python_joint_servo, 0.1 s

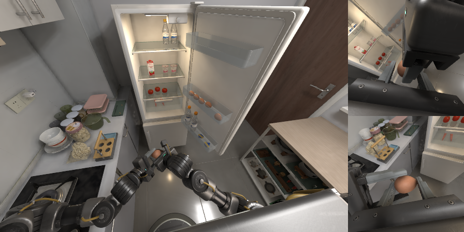R joints 6 8 -47 123 8 -71 5, 446 17 394, 64 46 -62, 60 -80 3, 55. L joints 33 32 -97 123 47 -41 -34, 441 25 397, 75 -58 -33, -56 -27 -78, 54. Torso joints 925. Base. Camera 131 -16 975, 70 -14 -70, -19 -98 0
right.servo_j([0.107, 0.138, -0.820, 2.152, 0.134, -1.239, 0.087])
right.gripper.move(0.055)
left.servo_j([0.574, 0.562, -1.695, 2.148, 0.816, -0.711, -0.586])
left.gripper.move(0.054)
torso.move(0.925)
base.move(0.000, 0.000, 0.000)

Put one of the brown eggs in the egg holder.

right.servo_j([0.105, 0.140, -0.820, 2.154, 0.134, -1.238, 0.087])
right.gripper.move(0.052)
left.servo_j([0.586, 0.553, -1.700, 2.127, 0.804, -0.710, -0.562])
